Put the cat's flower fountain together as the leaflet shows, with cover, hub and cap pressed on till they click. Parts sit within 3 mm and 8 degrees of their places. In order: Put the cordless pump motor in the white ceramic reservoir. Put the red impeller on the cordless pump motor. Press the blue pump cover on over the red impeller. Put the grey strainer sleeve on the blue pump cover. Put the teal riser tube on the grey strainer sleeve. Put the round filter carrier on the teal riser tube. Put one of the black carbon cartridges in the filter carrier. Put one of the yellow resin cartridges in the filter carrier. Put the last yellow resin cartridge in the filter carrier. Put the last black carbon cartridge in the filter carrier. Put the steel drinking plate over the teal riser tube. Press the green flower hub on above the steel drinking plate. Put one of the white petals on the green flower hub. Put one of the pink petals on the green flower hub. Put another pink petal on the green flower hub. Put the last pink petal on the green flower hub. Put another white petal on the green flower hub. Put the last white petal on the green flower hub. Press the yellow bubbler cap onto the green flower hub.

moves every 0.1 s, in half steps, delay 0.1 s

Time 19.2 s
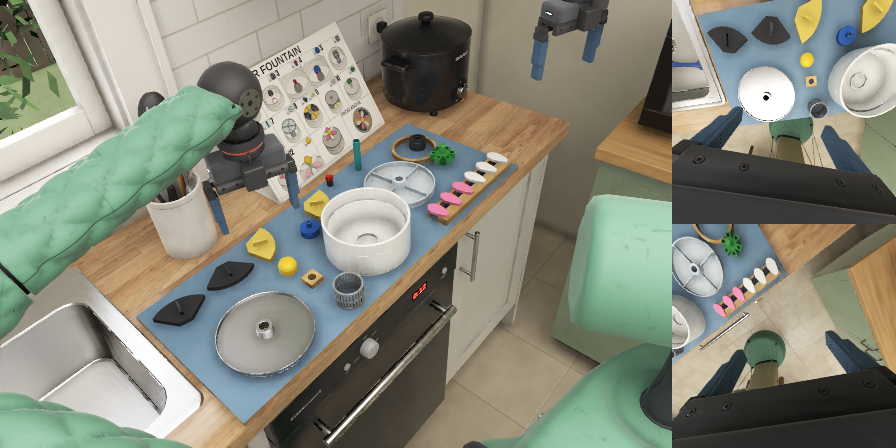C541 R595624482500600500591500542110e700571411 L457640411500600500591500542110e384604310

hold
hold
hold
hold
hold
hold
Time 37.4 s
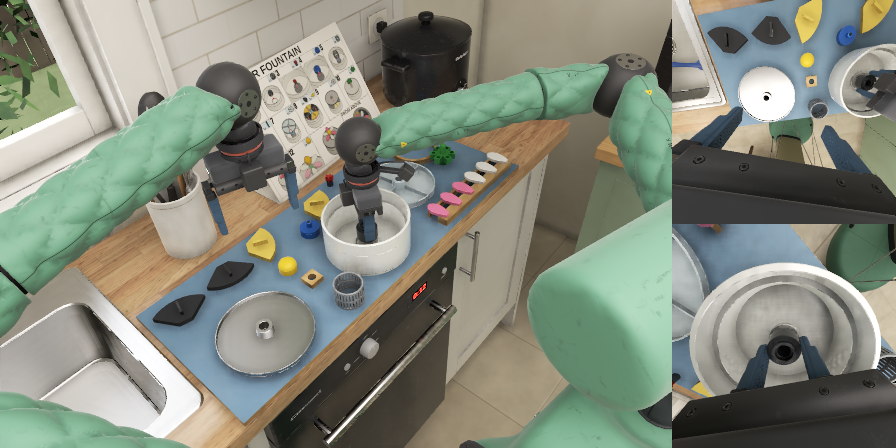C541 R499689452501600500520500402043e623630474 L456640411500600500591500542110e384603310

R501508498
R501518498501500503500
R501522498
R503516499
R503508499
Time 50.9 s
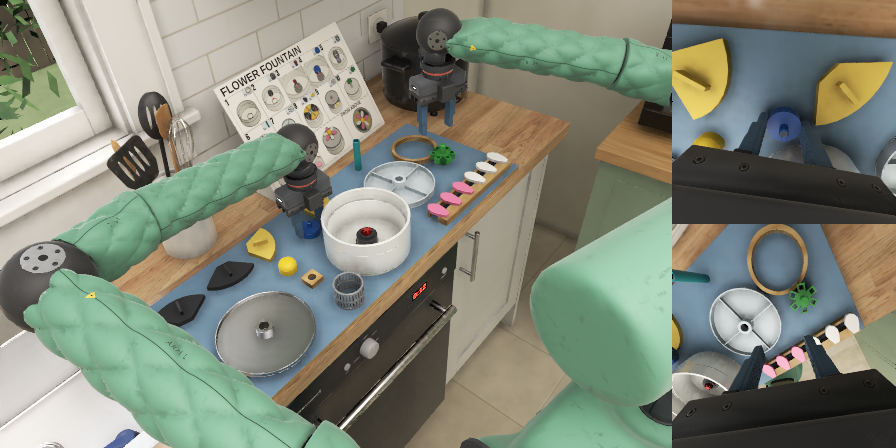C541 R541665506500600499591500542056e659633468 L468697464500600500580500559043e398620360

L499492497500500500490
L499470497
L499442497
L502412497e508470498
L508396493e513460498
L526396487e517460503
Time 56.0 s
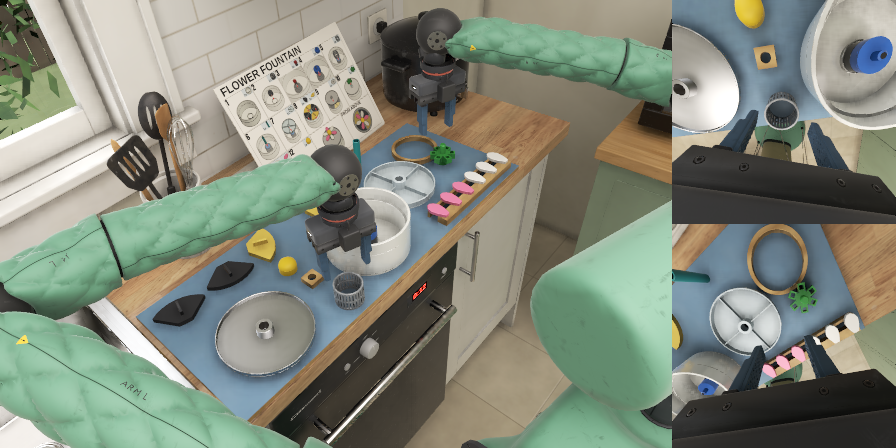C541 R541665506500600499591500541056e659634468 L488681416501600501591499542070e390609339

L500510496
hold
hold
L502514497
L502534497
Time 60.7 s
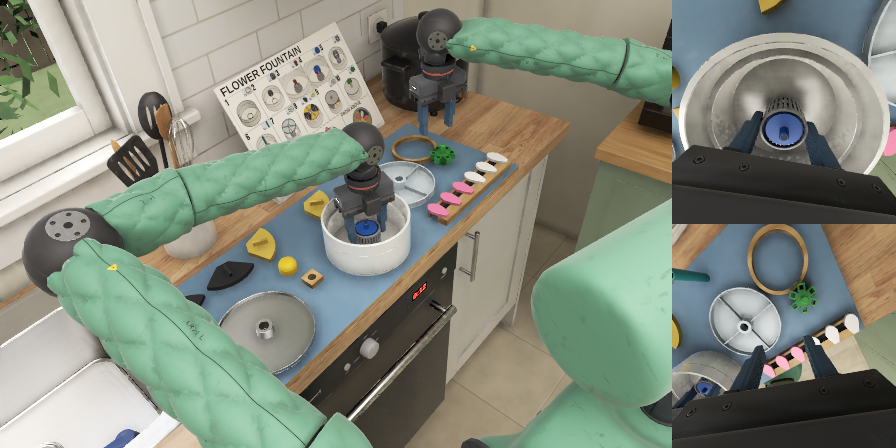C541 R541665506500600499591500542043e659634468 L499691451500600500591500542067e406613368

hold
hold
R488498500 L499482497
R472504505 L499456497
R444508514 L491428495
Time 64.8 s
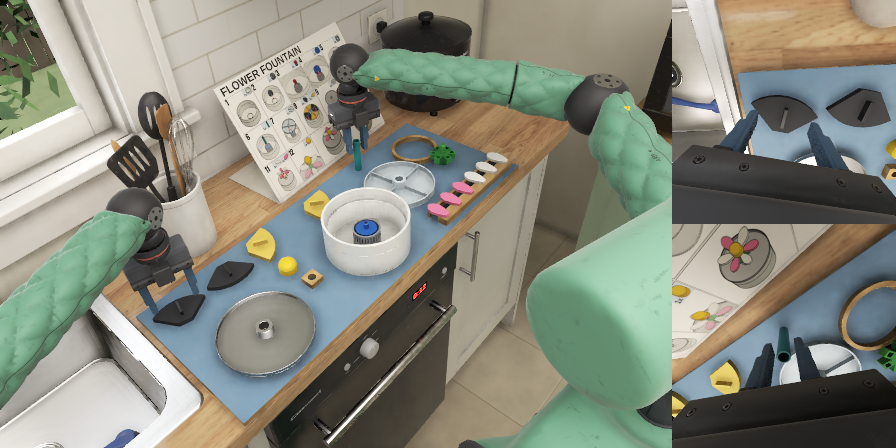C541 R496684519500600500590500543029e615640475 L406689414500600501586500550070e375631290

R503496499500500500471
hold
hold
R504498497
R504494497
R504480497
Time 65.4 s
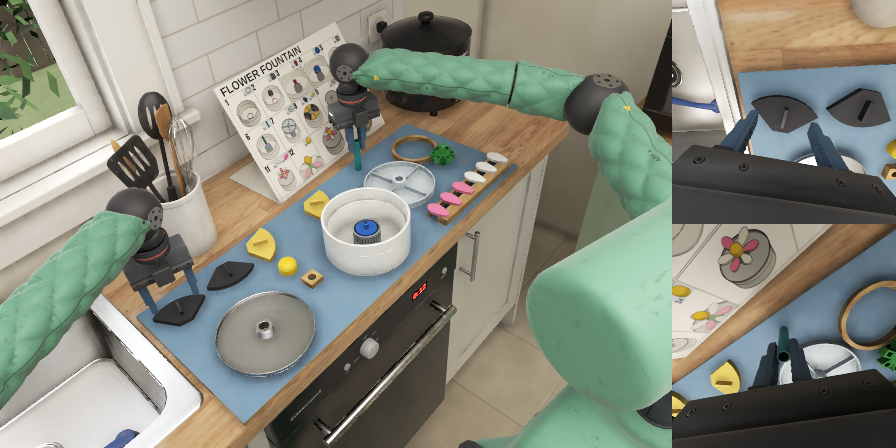C541 R496684519500600500590500543016e615640475 L406689414500600501586500550070e375631290

R503458499
R503432495
R503418486
R504420464
R505430438
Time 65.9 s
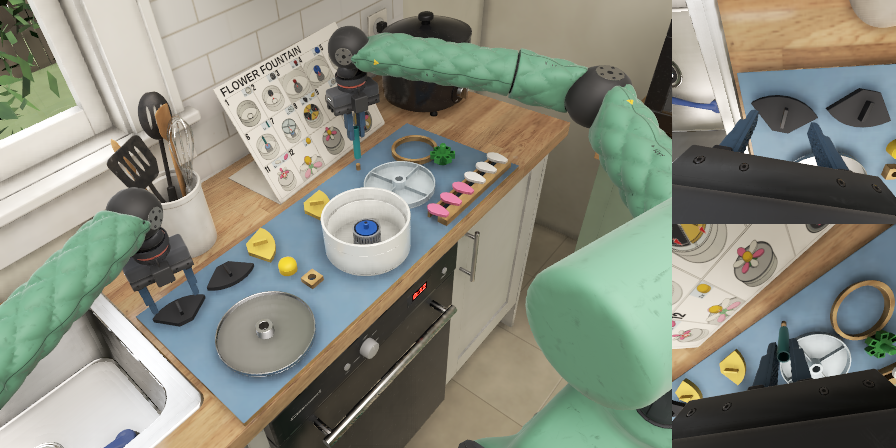C541 R496672518500600500591500543016e615634474 L406689414500600501586500550070e375631290

R505444409e505474496
R506456387
R507468369
R508478360
R507490357
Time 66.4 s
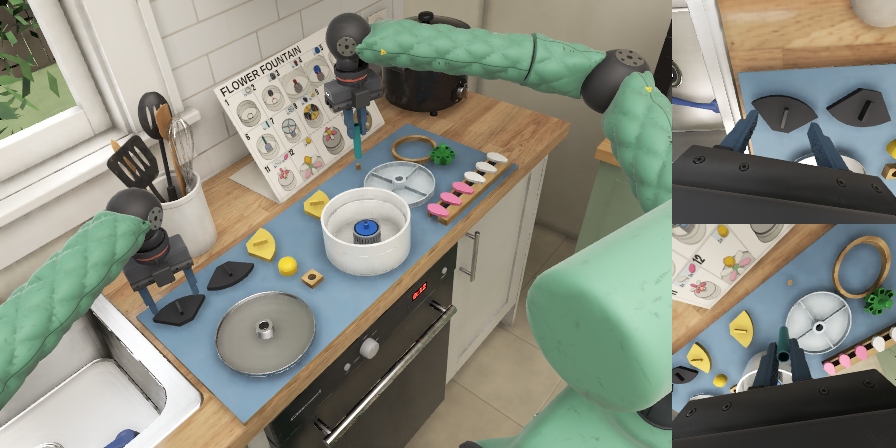C541 R497659494500600501591500542016e620627473 L406689413500600501586500550070e375631290

R508502360e500498500
R508516367
R508526376
R506530404
R504528431
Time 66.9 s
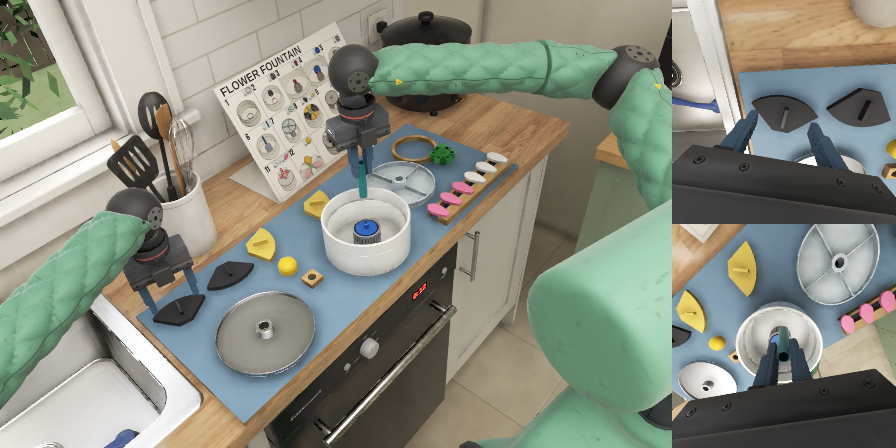C541 R499662458500600501590500543016e622627473 L406689413500600501586500550070e375631290

R503516465
hold
R504498497
hold
R503500499
R501512498
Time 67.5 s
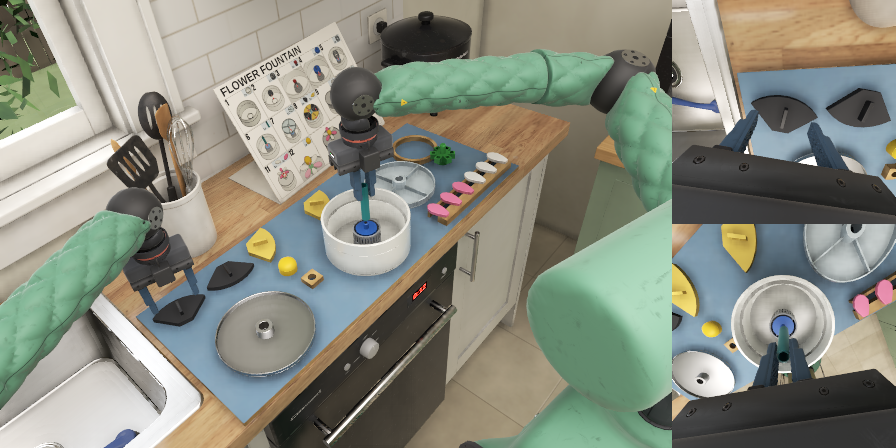C541 R499665451500600500590500543016e622628473 L406689414500600501586500550070e375631290

R502524497
R502530497
R503524499
R503512499
hold
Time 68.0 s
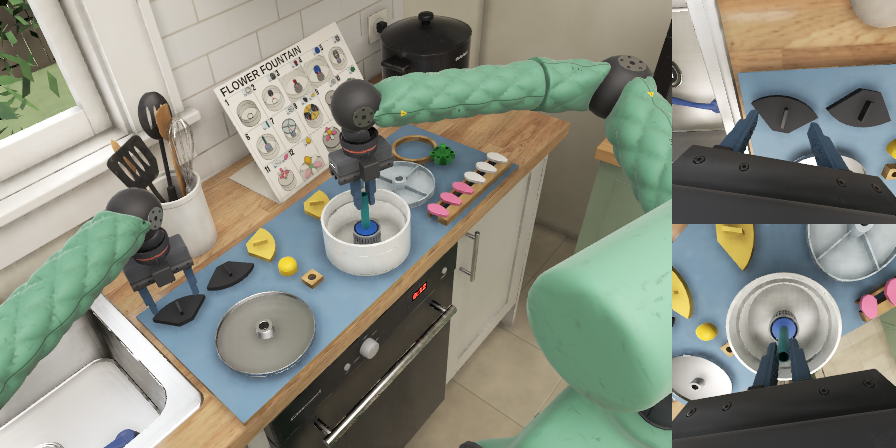C541 R499671451500600500590500543016e622631474 L406689414500600501586500550070e375631290

hold
R503498499500500500527
hold
hold
hold
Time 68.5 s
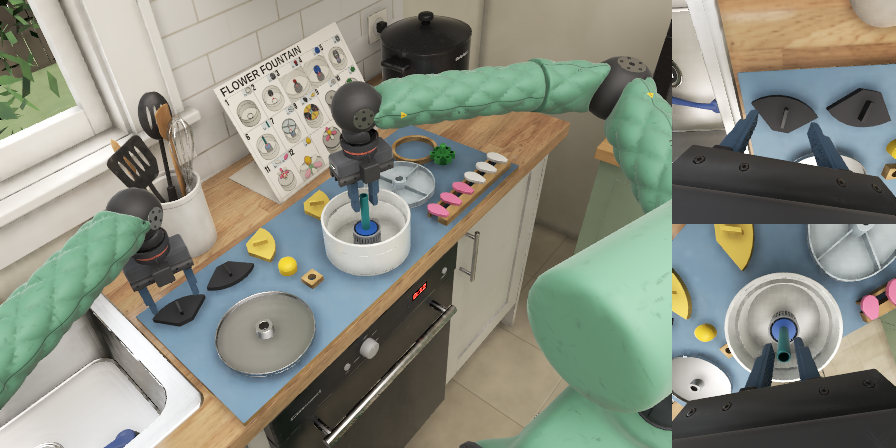C541 R499672451500600500590500543039e622632474 L406689414500600501586500550070e375631290

R504482497e489492499
R504456497e490480497
R506438506e493476496
R512440520e497482496
R523460545e513494498
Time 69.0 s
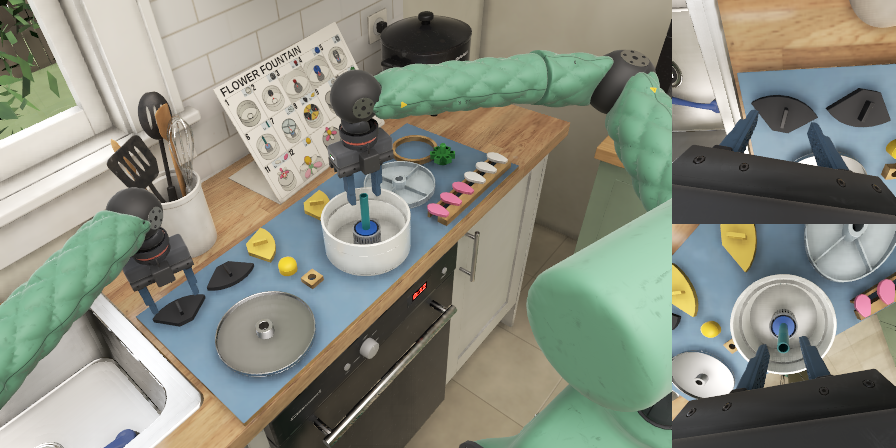C541 R499665452500600500590500543043e622627473 L406689414500600501586500550070e375631290

R535488568e530510501
R543518586e537526503
R549540596e539538504
R548556598e539544504
R549568601e537548503
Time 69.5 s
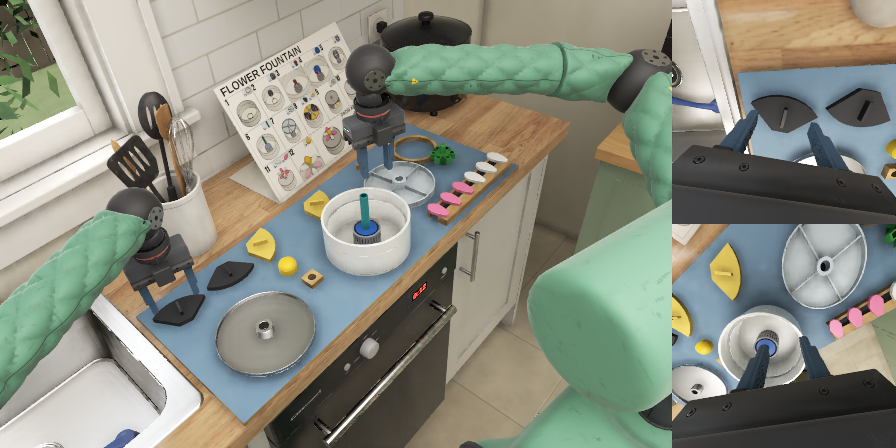C541 R508666472500600499591500543043e634632473 L406689414500600501586500550070e375631290

R548572598e536548502
R547574593e524548502
R539566577e515540502
R529560555
R517538530
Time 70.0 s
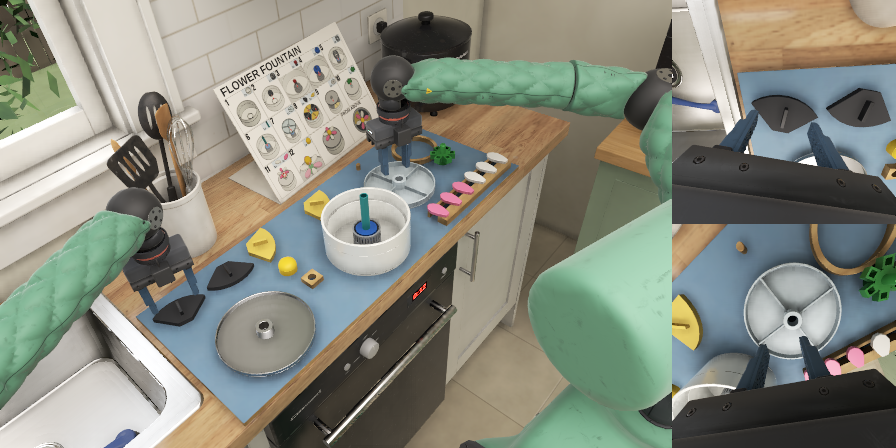C541 R519684495500600499590500543043e643641473 L406690414500600501586500550070e375631290

R509516512
hold
hold
hold
R500524500
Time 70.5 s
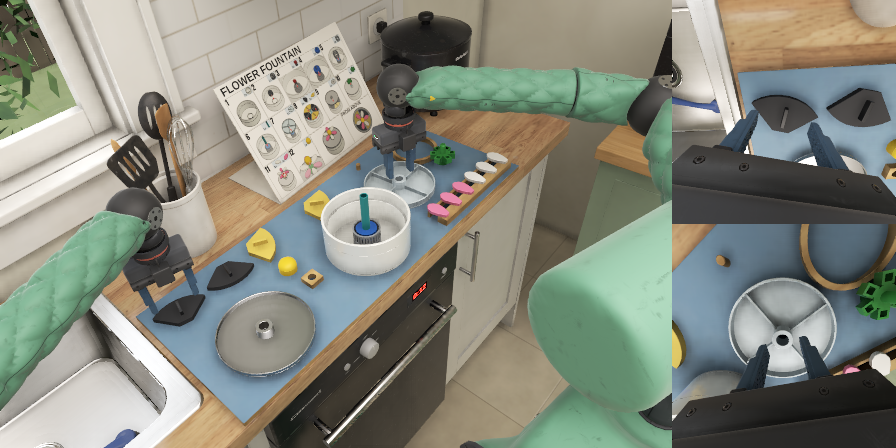C541 R520688498500600500590500543043e644643473 L406689413500600501586500550070e375631290

R498548499
R499540497
R501512498
hold
hold
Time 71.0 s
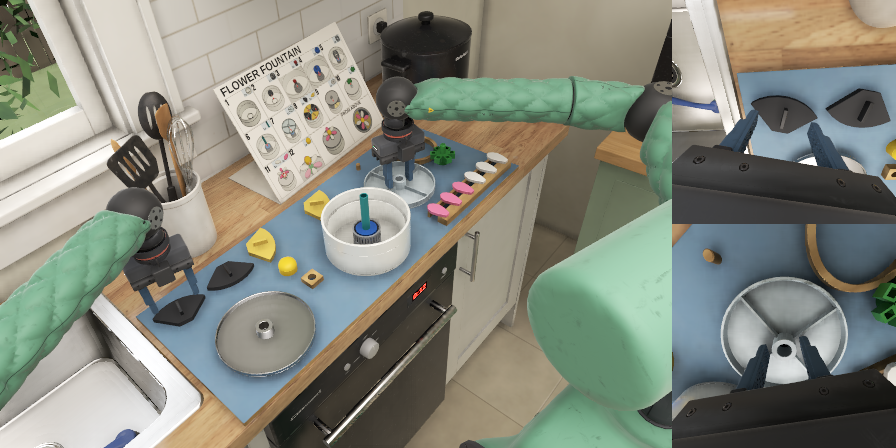C541 R519695498500600500590500543043e644646473 L406689414500600501586500550070e375631290

R503496499500502500460
R503498499500502500460
R503498499500500500460
R503498499500498500469
hold
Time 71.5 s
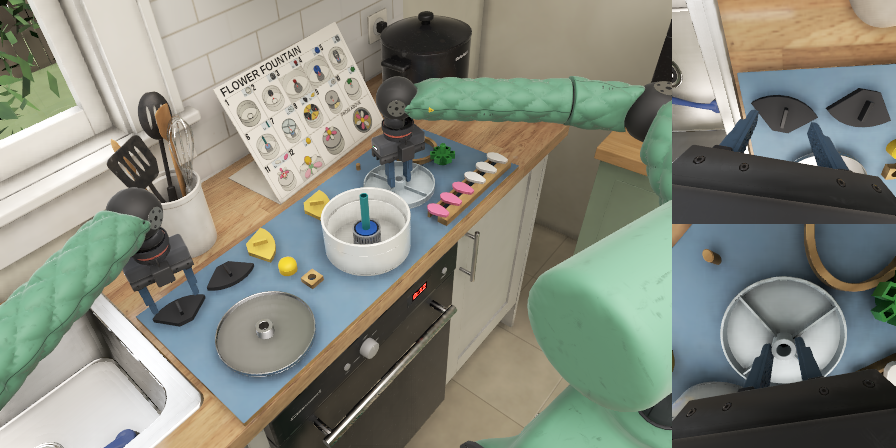C541 R519695498500600500591500542031e644646473 L406689414500600501586500550070e375631290

R503498499500500500500
R503484499
R503458499
R499422490
R494390478e477454501
R484378459500502500500e470444499
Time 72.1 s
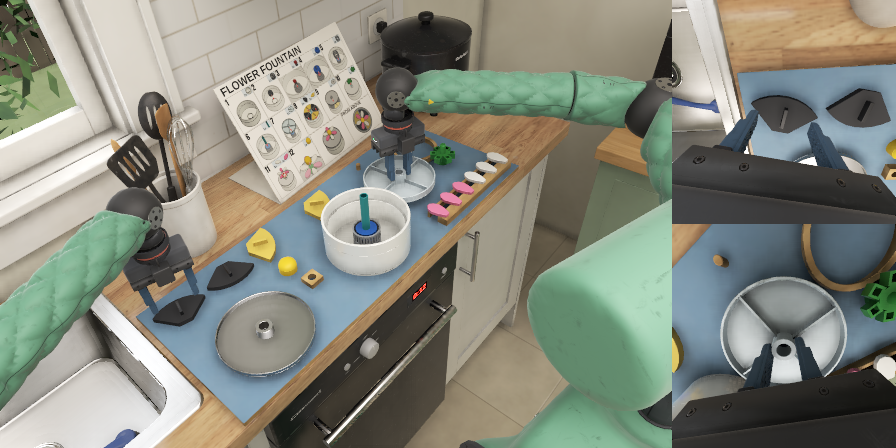C541 R519688498500600500591500542031e643643473 L406689414500600501586500550070e375631290

R475380438500504500500e462442499
R466400421500504500500
R461418409500504500500
R460442404500504500500
R460464404500504500500
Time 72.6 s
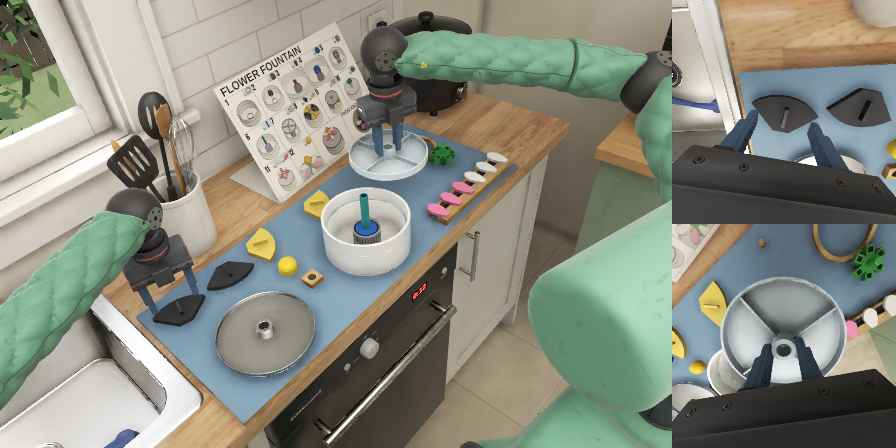C541 R511660479501600500592499539031e634627472 L406689413500600501586500550070e375631290

R461480407499504502500
R466496414497504501500
R474504432e460496503
R482510451500502500500
R490508469
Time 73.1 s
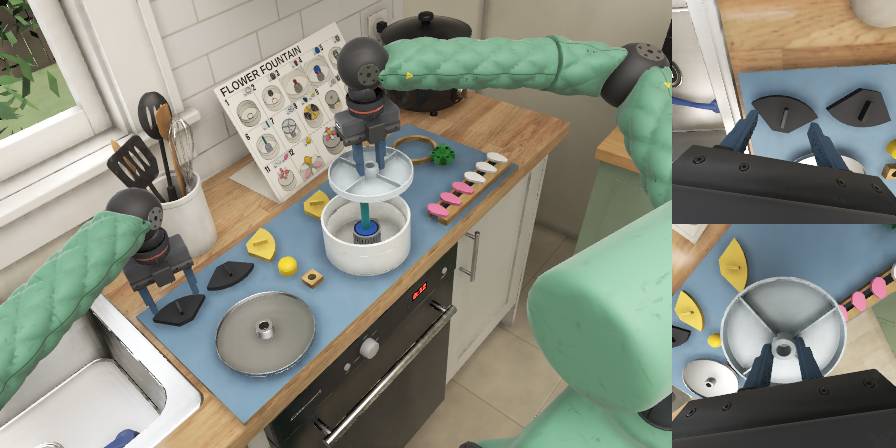C541 R502657460500600500593500537031e626625472 L406689414500600501586500550070e375631290

hold
hold
hold
R499500490 L505520498498500499460
R496502479 L506540497498500499460
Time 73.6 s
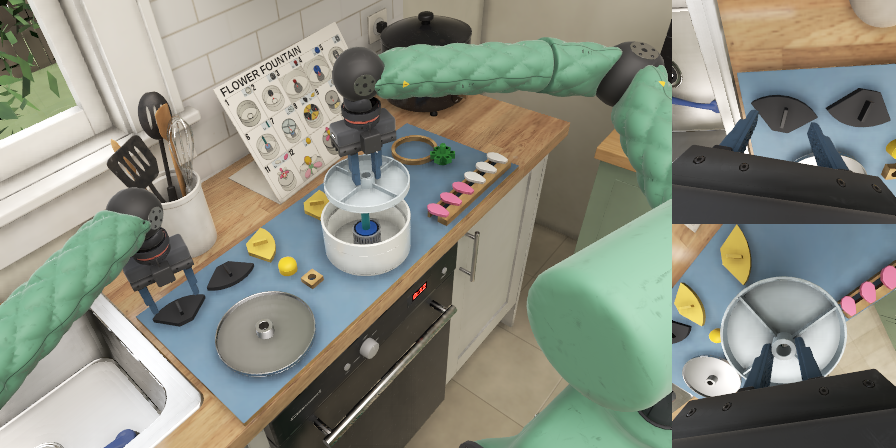C541 R500659456500600500593500536031e624624473 L406689414500600501586500550070e375631290

R491506475 L505534496500500500460
R492508477 L502508497502500501460
R497508485 L504496497500500500478
R503510495
R504524500
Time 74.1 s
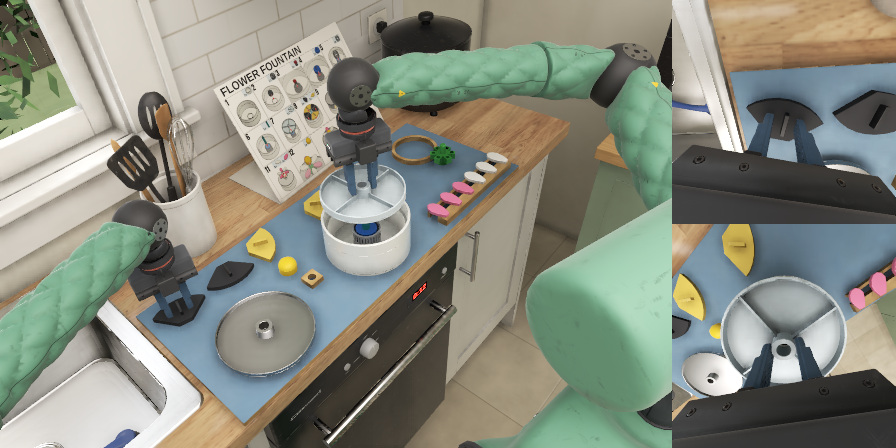C541 R498661451500600500593499536031e621625473 L406695413501600500586499550025e374633290

R503540499
R503552499
R503556499
R503552499
R504546497e495526504 L503496499
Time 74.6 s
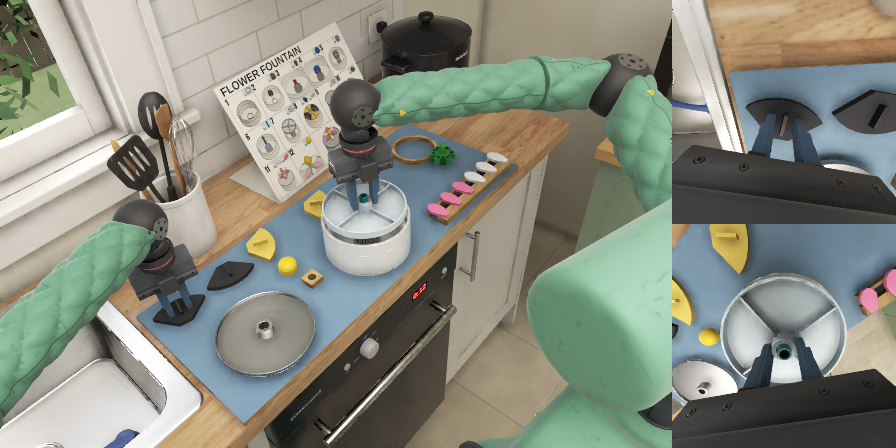C541 R498673451500600500593500536031e622632474 L406695413501600500586499550024e374633291

R504534497
R504522497
R501510498
hold
hold
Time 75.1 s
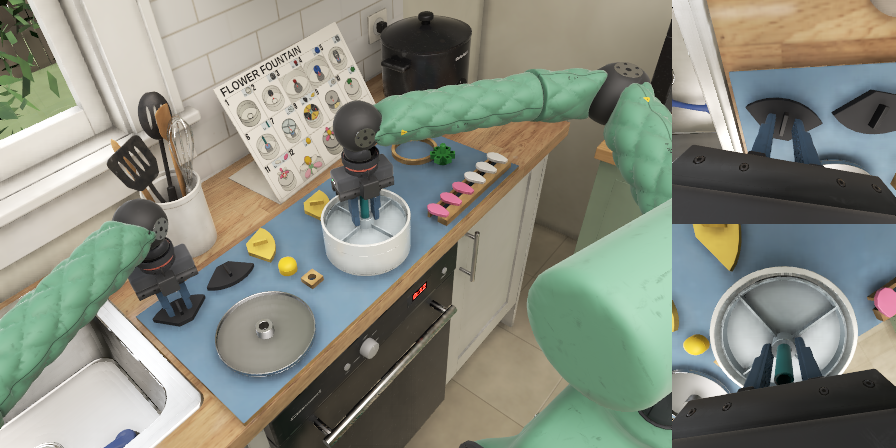C541 R499680451500600500593500536031e622635474 L406695413501600500586499550024e374633291

R503498499
hold
R504498500
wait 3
R503498499500500500512 L503496499500500500476
hold
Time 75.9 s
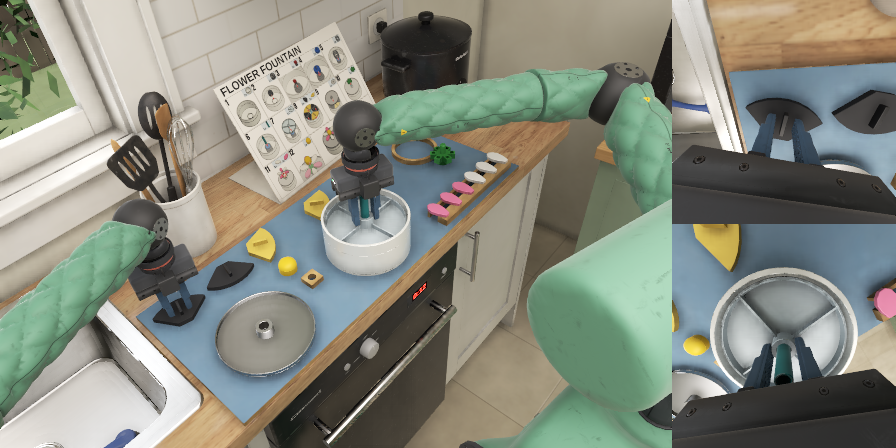C541 R499680451500600500593500536031e622635474 L406695413501600500586499550024e374633291

hold
hold
hold
hold
R503482499 L503492499
R503456499 L503482499
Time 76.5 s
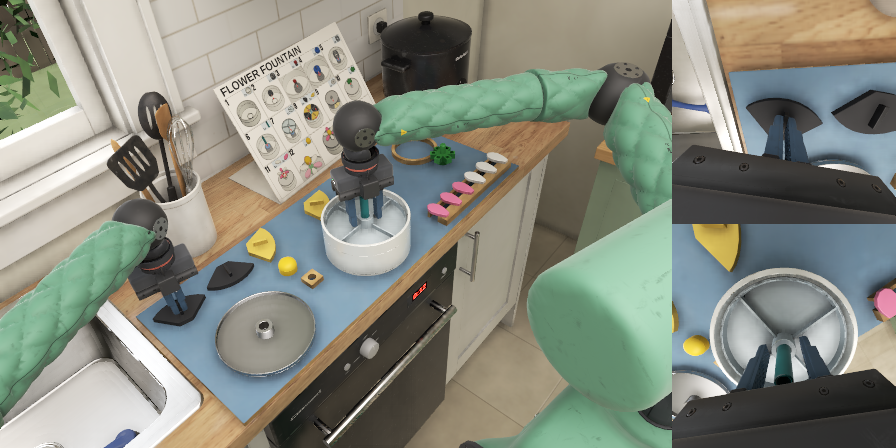C541 R499680451501600500593500536043e622634474 L406695413501600500586499550005e374633291

R503430499 L510472503
R504410497 L523462508502502501500
R510410503499510502500e499460493 L546454521501506503500
R522426517500524500500 L566450533499510502500e509468565
R543448538500546500500 L587448544500514500500e515462584
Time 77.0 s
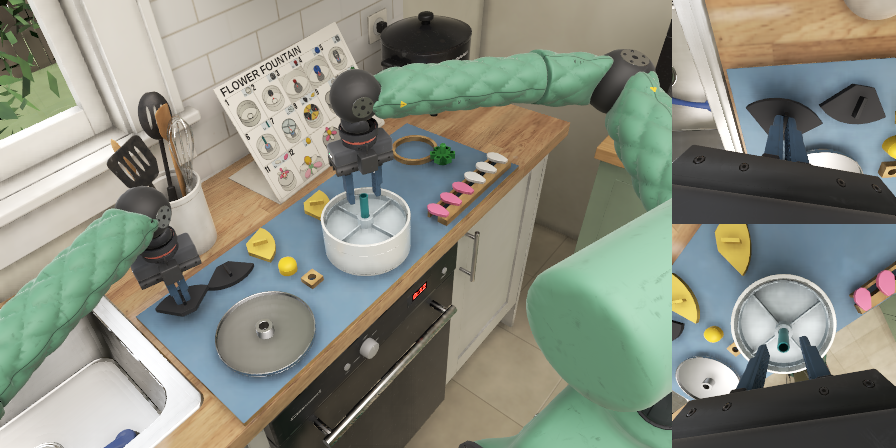C541 R499664451500600500594500534043e622627473 L410689416500600500587500549005e375630294

R565466555500570500500 L601446552500516500500e519460593
R582480571500590500500 L610442557500516500500e525458603
R591492579500602500500 L614440559500518500500e530458606
R592502581500606500500 L612440558501518498500e536458607
R592508582500608500500 L611444556501518498500e540460605
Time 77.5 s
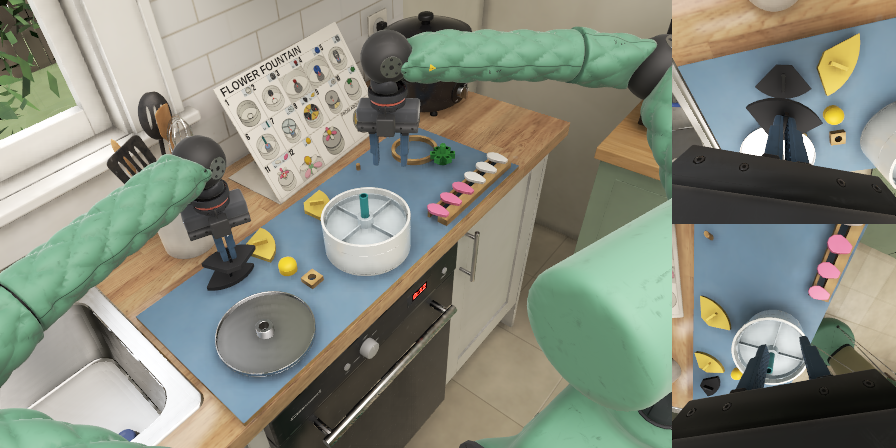C541 R515656467500600500595500470043e640621470 L436675429500600500593500536005e380619316

R595516584500610500500 L613444557501518498500e547460609
R595520583502610501500 L614448558500518500500e553462610
R590520581503604499500 L612450558500516500500e557468610
R588520577501600498500 L613454559500516500500e562472611
R571518561500582500500 L610464557500516500500e565478605
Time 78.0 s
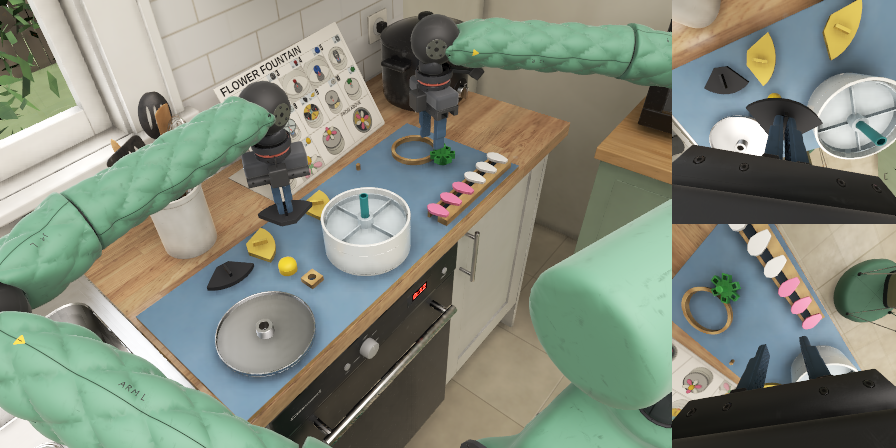C541 R538661488500600500530500405043e662623465 L464662445500600500598500521005e392607341

R550516542500558500500 L608470556503518499500e568482600
R527510525501536498500 L602480551503516499500e566488595
L590490544501514498500e560496584
L570508535500512500500
L551526524500508500500
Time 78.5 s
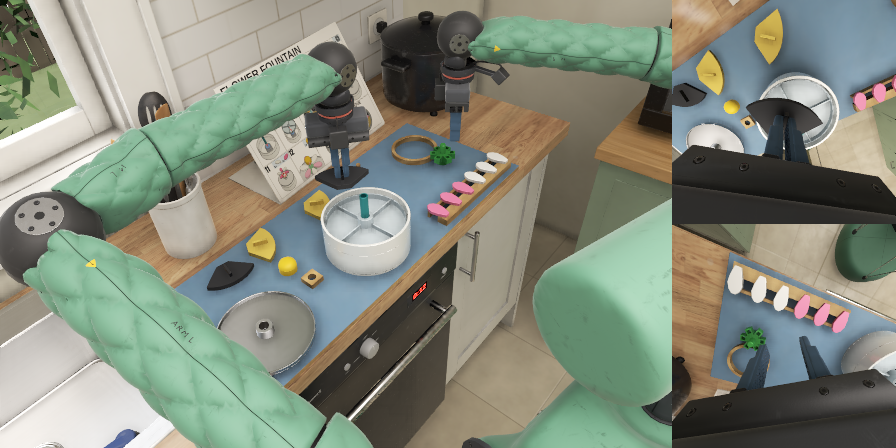C541 R550665499500600499483499401043e670624462 L491656459500600500600500507005e408601363

R499496497502500501500 L529544514501504498500
L511562504501502498500
L503568499e500536521
L499560497
L500538496
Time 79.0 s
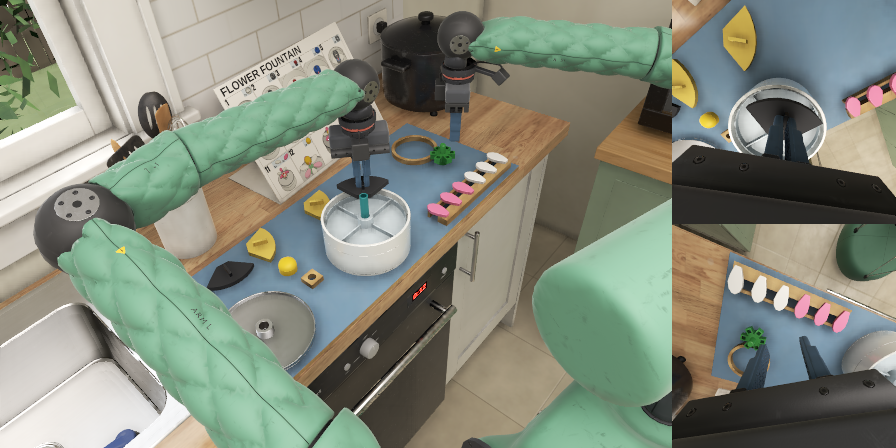C541 R550665499500600500483500401043e670625462 L498669463500600499600500503005e411607371

R500496496
hold
L499496497
hold
hold
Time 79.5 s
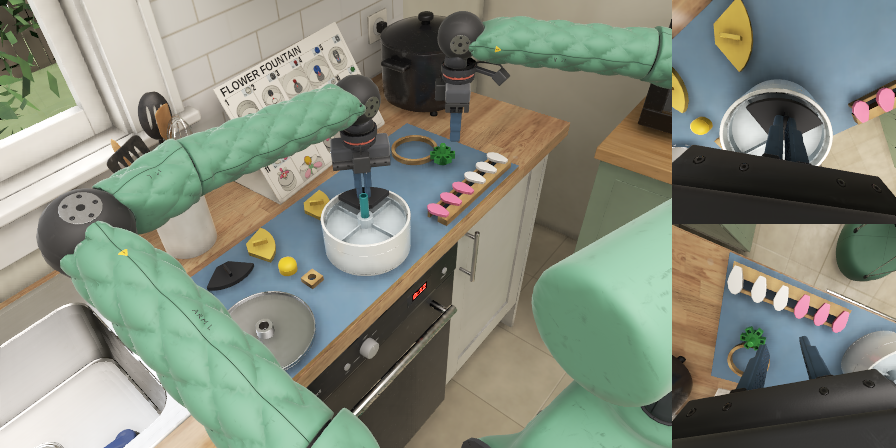C541 R550665499500600500483500401043e671625462 L498674463500600500600500503005e411609372

hold
R495498497 L496498495
hold
R496496495 L496498495
hold
hold
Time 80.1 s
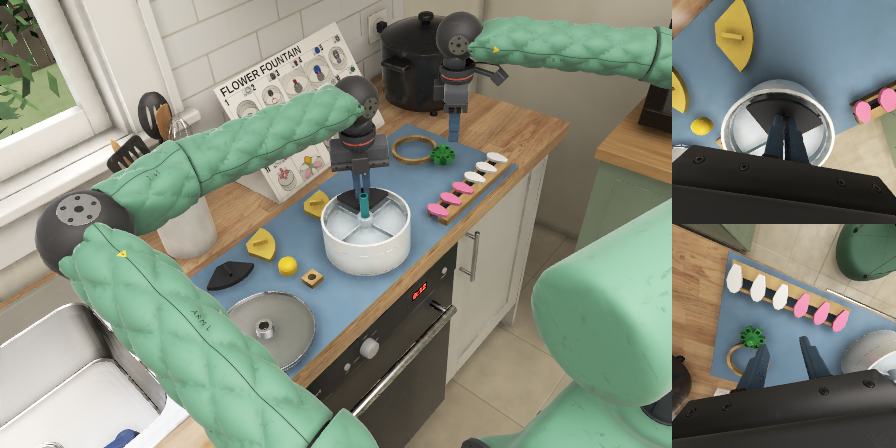C541 R550665499500600500483500401043e670625462 L498675463500600499600500503005e410609372

L500504500
L500510500
L500514500
L499514497
L500516496
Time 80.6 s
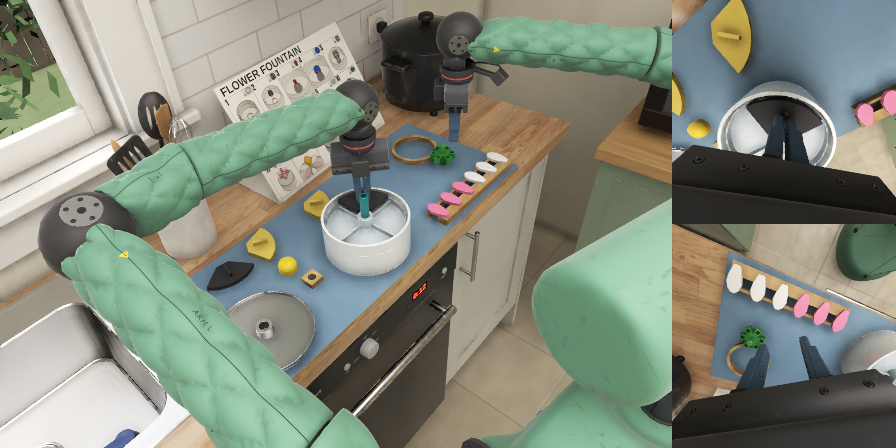C541 R550665499500600500483500401043e670625462 L498677464500600499600500503005e410610372

L500516496
L499510497
hold
hold
L499498497500500500519
hold
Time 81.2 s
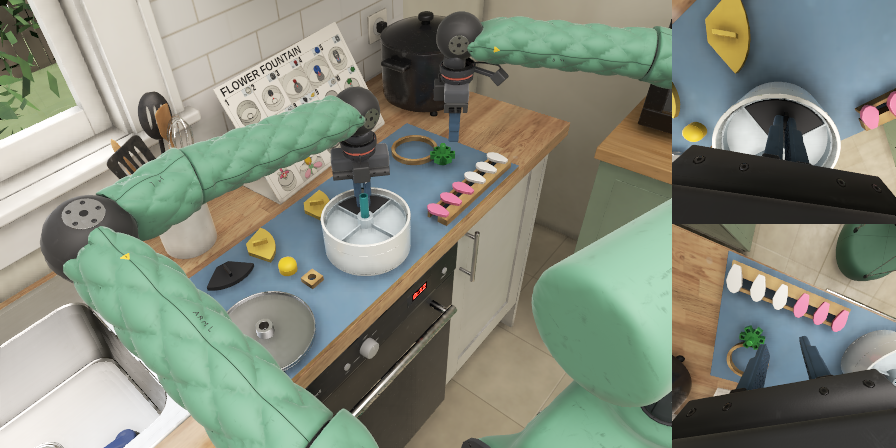C541 R550665499500600500483500401043e670625462 L498680463500600499600500503005e410612373

hold
hold
hold
hold
L499482497
L499456497e508486502
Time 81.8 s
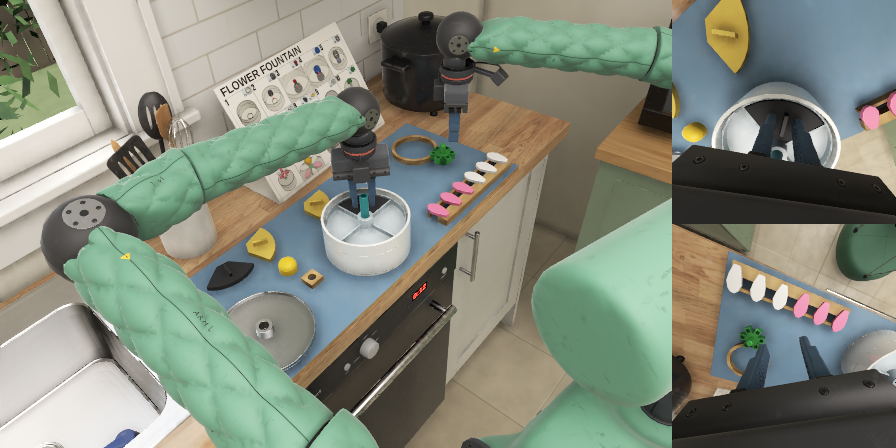C541 R550665499500600500483500401043e670625462 L498680463500600499600500503024e410612373

L489436496500506500500e503482495
L472432493500518500500e494486485
L444450489501536498500e476504473
L414476486503556499500
L391504482502570501500
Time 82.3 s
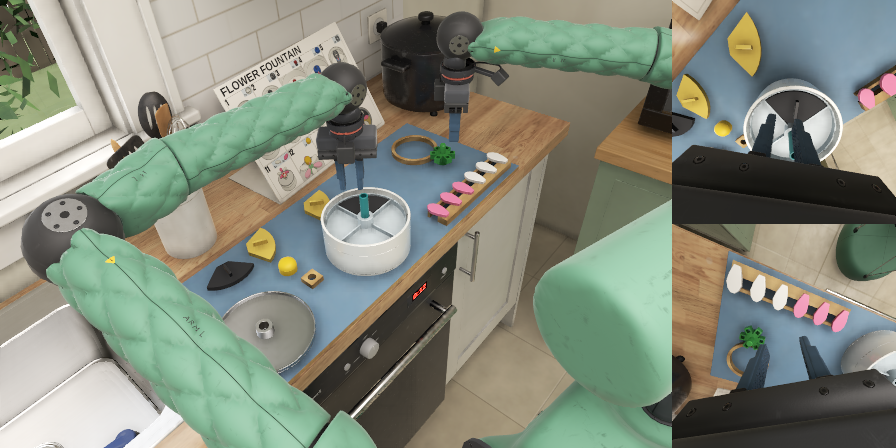C541 R550665499500600500483500401043e670624462 L488667462501600500598499479024e405609365

L378528480499578502500e445554451
L376542481500584500500e446560449
L376552481500586500500e449564448
L380558481502582501500e456564452
L385560481502576501500e462558453
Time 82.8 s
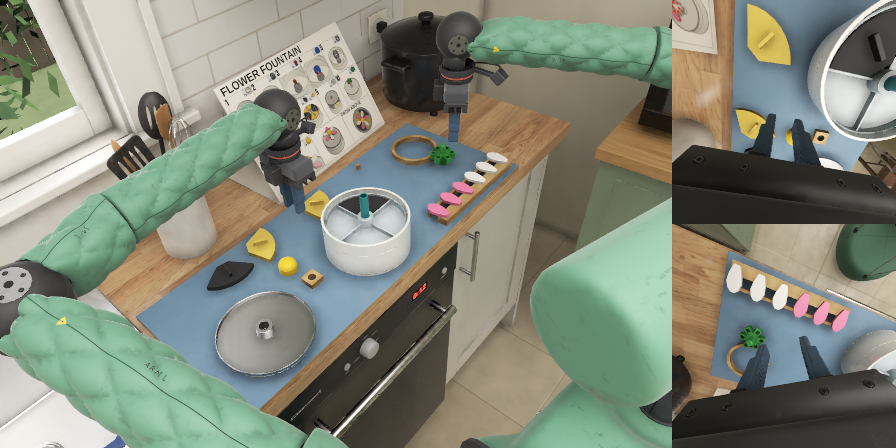C541 R550665499500600500483500401043e670625462 L457678458501600500560500420024e391623349

L403554485502564501500
L432548487499546502500
L461532492499528502500
hold
R501498498 L498500499
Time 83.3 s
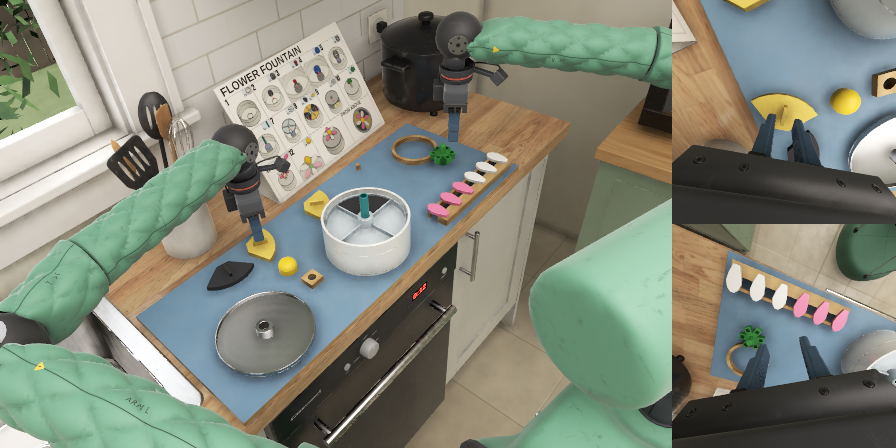C541 R549665499500600500483500401043e670625462 L441689455500600500527500404024e385631341

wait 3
L501496498
hold
L503496499
hold
hold
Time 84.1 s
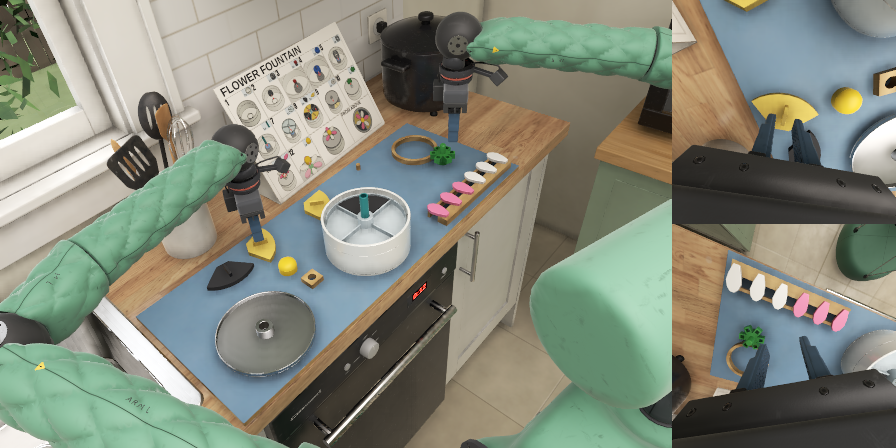C541 R549665499500600500483500401043e670625462 L441689455500600500527500404024e385631341

hold
L502522497
L502542497502498501500
L501536498
L499512497
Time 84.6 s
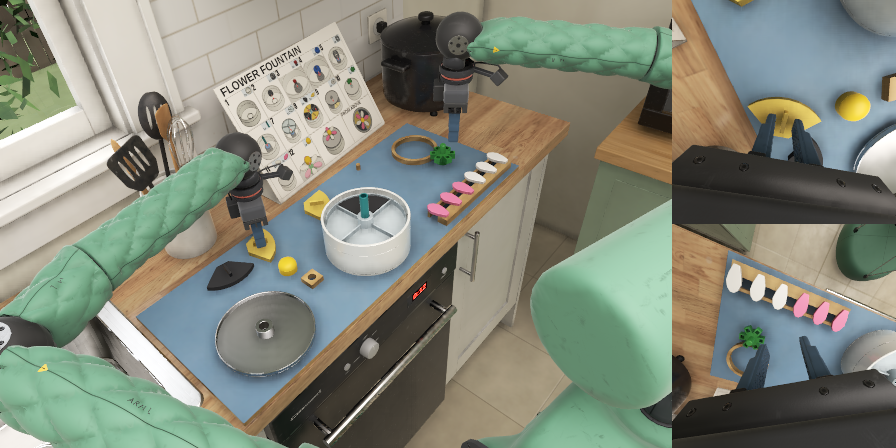C541 R549665499500600500483500401043e670625462 L441695455500600500528500404024e385633342

hold
L502496497
Le505500512
hold
L501498498501500498476
